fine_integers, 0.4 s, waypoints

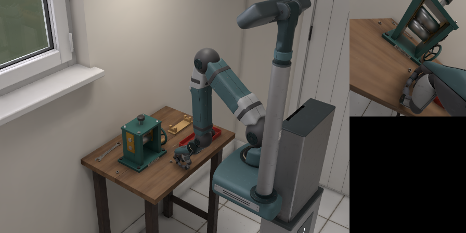R 460 -49 -1, 0 0 -100, 99 -16 0, 2, tips 18 34 106, 18 57 108, 6 43 67. Base. Camera -555 1240 1266, 54 -66 -52, -77 -64 0
45963,-4907,-63,-23914,-20340,10,166,1778,3369,10635,1832,5738,10838,639,4334,6686,0,0,0

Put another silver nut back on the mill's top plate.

45961,-4904,5789,-23938,-20335,29,0,1780,3735,10490,1884,5290,10636,639,4437,6372,-3,0,6
